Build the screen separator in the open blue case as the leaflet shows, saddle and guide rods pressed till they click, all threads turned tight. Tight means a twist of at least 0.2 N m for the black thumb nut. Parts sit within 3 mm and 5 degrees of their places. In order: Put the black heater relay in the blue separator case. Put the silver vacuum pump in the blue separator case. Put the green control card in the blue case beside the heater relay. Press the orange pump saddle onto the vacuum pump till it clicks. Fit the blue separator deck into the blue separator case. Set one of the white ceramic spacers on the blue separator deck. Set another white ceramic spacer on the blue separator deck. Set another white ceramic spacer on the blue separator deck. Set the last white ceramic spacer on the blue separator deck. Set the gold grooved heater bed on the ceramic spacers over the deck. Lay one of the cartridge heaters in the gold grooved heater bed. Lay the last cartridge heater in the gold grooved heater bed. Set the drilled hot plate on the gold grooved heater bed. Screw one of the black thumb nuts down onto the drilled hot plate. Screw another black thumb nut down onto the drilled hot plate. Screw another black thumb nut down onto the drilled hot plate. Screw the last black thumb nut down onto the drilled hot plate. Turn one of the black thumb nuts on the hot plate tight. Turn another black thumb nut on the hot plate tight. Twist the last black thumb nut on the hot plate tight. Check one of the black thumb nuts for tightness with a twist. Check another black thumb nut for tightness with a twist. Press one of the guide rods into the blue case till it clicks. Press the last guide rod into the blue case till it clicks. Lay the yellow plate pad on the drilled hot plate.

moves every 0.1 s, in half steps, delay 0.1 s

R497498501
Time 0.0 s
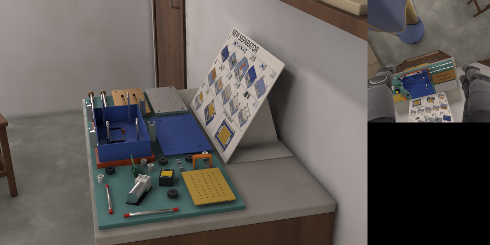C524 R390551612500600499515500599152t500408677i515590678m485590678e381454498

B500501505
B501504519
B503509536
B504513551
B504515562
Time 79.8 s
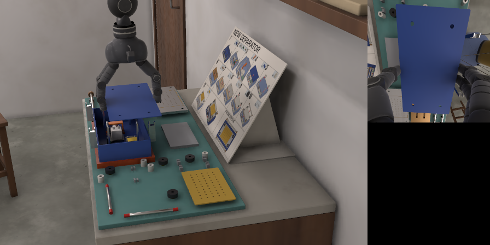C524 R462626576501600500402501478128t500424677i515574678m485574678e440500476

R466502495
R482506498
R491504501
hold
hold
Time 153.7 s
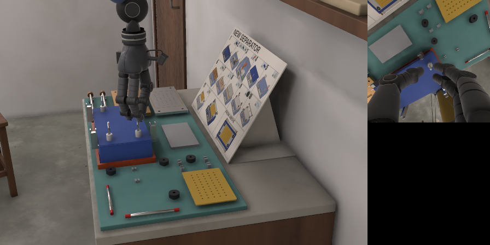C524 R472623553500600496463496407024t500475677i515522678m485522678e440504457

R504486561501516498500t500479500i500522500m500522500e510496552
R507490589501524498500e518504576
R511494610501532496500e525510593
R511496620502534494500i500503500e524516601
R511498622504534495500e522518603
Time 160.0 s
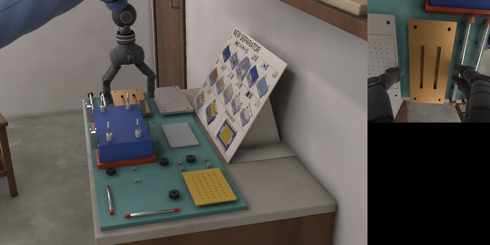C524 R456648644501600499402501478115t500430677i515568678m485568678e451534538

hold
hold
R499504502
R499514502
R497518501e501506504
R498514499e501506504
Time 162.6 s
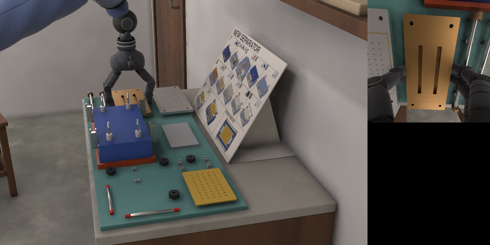C524 R456652644500600499402500478100t500437677i515560678m485560678e452535539

R498416470e475426468
R499400455e474416453
R497396446e480428442
R501398437e486438432
R501406430e475430430
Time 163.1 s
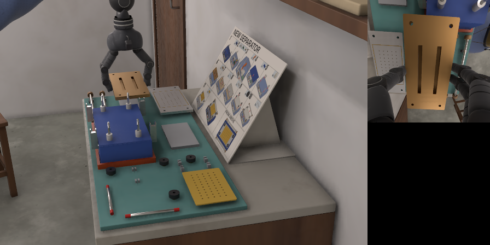C524 R456632635501600500402501478100t500437677i515559678m485560678e447518529

R500424415e470426420
R499446400e481444407
R500472390e500472396
R501488386499498502500e509490393
R501500386e509498393
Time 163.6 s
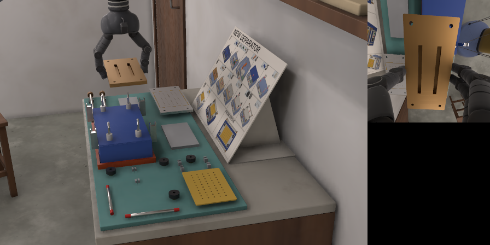C524 R456616612501600500402501478100t500437677i515559678m485560678e442503505

R499506387e506502396
R498514396e505508406
R497520406e506514415
R497524423e506516432
R497522440e505514449
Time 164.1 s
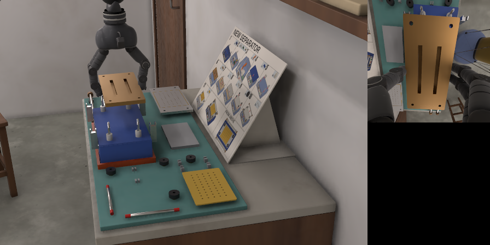C524 R457619583500600500403501477100t500437677i515559678m485560678e443504477

R498518463e506514470
R497512484e506512487
R497504497e505508498
Re503504499
hold
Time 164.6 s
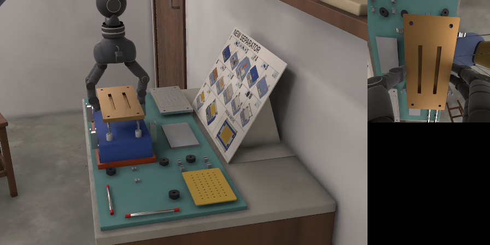C524 R457625574500600500403500477100t500437677i515559678m485560678e445506469

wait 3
R499494504
hold
R497494503
hold
hold
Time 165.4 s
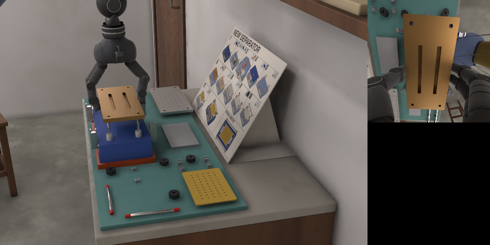C524 R457625574500600500403500477100t500437677i515559678m485560678e445506470

hold
R496496501
R493500502498502499500
R495500502
R497500503
R497502501
R497504501
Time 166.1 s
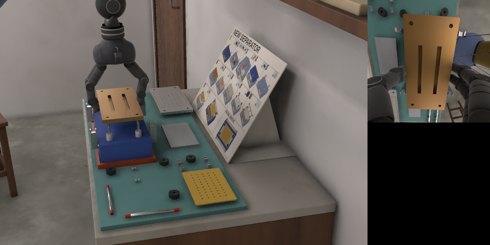C524 R456626574500600499402500478100t500437677i515559678m485560678e445507471

R497506501
R497506501
R497506501
R497504501
R497504501
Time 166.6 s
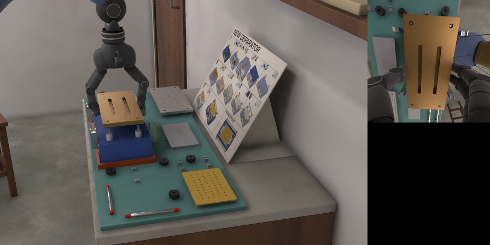C524 R456629574500600499402500478100t500437677i515559678m485560678e446508471

R497504501
R497506501
R497494501
hold
hold
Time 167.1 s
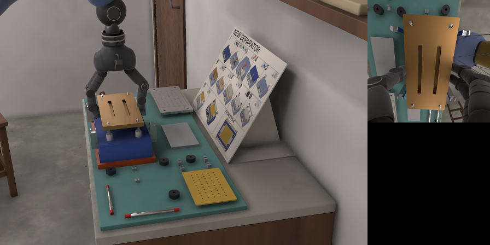C524 R456630574500600499402500478100t500437677i515559678m485559678e447509471

hold
hold
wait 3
R497492503
hold
R495496502
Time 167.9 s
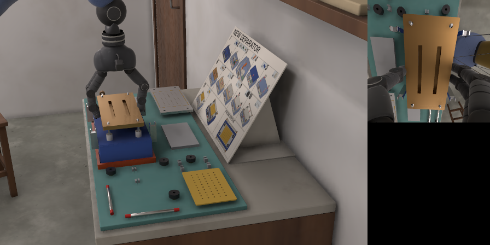C524 R456630574500600499402500478100t500437677i515559678m485559678e447509471

hold
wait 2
R497496501
hold
R499494502
hold
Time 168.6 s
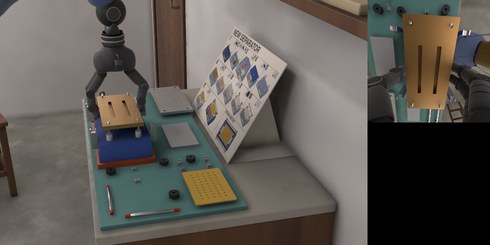C524 R456631574500600499402500478100t500437677i515559678m485559678e447510471

hold
R497494503
hold
R497498503
R497502503
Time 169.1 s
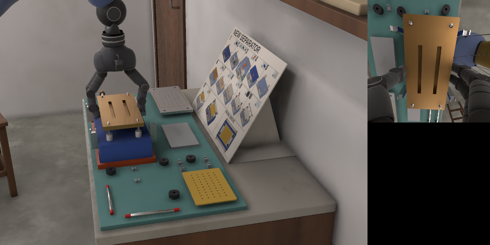C524 R456631574500600499402500478100t500437677i515559678m485559678e447510471

R497504501
R497506501
R497506501
R497506503
R497506503
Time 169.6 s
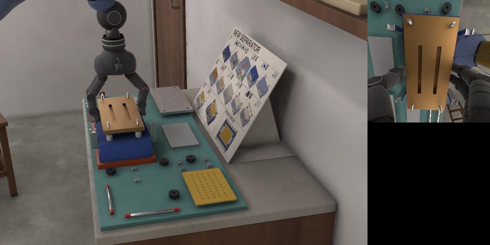C524 R456633574500600499402500478100t500437677i515559678m485559678e448511471

R497506501
R497504501
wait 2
R497502501500500500500t500522499i500485500m500485500
Rt500512502i500490502m500490502
Rt500495504i500501503m500501503
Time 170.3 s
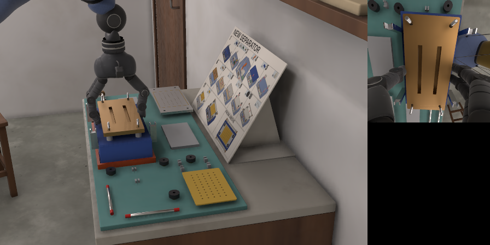C524 R456635574501600499402500478100t500437677i515560678m485560678e449512472

Rt500481503i500521502m500521502
Rt500473499i500526500m500526500
Rt500480497i500522498m500522498
Rt500489497i500513497m500513497
Rt500494498i500508498m500507498
